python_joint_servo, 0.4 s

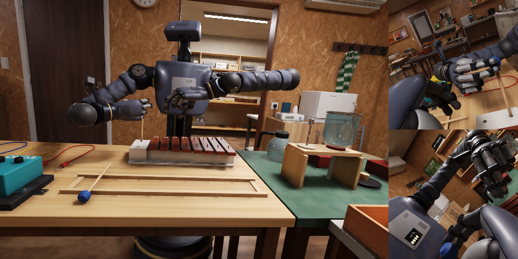R joints 32 49 -34 99 153 -96 4, 325 -176 219, -96 29 1, 29 95 14, 22, tips 15 28 124, 24 65 125, 6 64 125, -10 41 62, -21 39 56. L joints 96 40 -99 112 140 -28 -34, 414 -50 202, -24 -47 -85, -22 88 -43, 37, tips 15 -21 124, 24 -73 126, 6 -73 126, -10 -40 66, -22 -39 59. Torso joints 611. Camera 1097 -71 287, -97 14 -21, 13 99 7
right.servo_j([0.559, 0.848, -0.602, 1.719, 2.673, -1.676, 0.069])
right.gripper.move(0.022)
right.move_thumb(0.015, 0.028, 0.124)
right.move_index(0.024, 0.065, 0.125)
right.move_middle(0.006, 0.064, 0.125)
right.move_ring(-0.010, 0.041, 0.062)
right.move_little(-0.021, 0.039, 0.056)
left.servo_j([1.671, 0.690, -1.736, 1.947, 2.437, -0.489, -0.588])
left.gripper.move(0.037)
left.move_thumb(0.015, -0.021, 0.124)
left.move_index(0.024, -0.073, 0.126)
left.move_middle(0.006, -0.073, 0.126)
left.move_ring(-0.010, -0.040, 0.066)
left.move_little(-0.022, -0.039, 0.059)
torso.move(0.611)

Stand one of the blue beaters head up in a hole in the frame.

right.servo_j([0.532, 0.862, -0.577, 1.735, 2.684, -1.685, 0.026])
right.gripper.move(0.007)
right.move_thumb(0.015, 0.031, 0.124)
right.move_index(0.024, 0.062, 0.125)
right.move_middle(0.006, 0.062, 0.125)
right.move_ring(-0.010, 0.041, 0.061)
left.servo_j([1.671, 0.689, -1.736, 1.946, 2.438, -0.490, -0.588])
left.move_thumb(0.015, -0.020, 0.124)
left.move_middle(0.006, -0.072, 0.126)
